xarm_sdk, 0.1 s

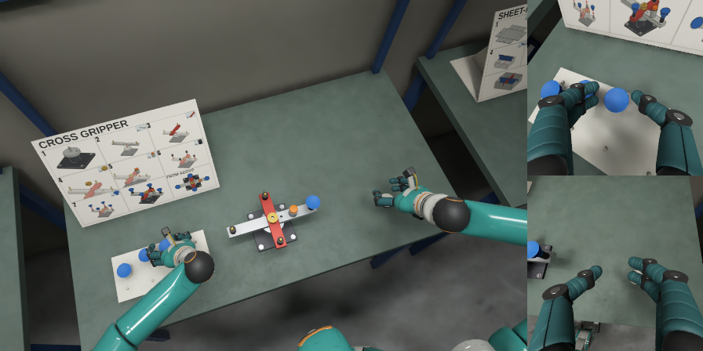R 466 -301 171, 62 8 -78, 13 -99 0, 36, tips 0 -27 146, 12 26 146, -12 26 147. L 536 304 52, 56 39 -74, 37 -91 -20, 45, tips 0 32 145, 12 -30 146, -12 -32 146. Base. Camera 198 133 1108, 39 -13 -91, -30 -95 1
right.set_servo_cartesian([465.8, -301.0, 170.6, 179.8, -38.4, 7.5])
right.set_gripper_position(245)
right.move_thumb(0.0, -27.3, 145.7)
right.move_index(11.5, 26.3, 146.5)
right.move_middle(-11.5, 26.0, 146.6)
left.set_servo_cartesian([535.8, 304.3, 52.4, -164.9, -40.3, 12.1])
left.set_gripper_position(306)
left.move_thumb(0.0, 31.6, 145.1)
left.move_index(11.5, -30.2, 146.2)
left.move_middle(-11.5, -31.5, 146.4)
base.move(0.0, 0.0, 0.0)

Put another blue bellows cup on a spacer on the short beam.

right.set_servo_cartesian([465.7, -301.0, 170.5, 179.8, -38.4, 7.5])
right.set_gripper_position(247)
right.move_index(11.5, 26.0, 146.4)
right.move_middle(-11.5, 25.9, 146.7)
left.set_servo_cartesian([535.3, 304.4, 37.0, -164.9, -40.4, 12.2])
left.set_gripper_position(307)
left.move_thumb(0.0, 32.0, 145.0)
left.move_index(11.5, -29.8, 146.3)
left.move_middle(-11.5, -31.2, 146.4)
base.move(0.1, -0.1, 0.0)
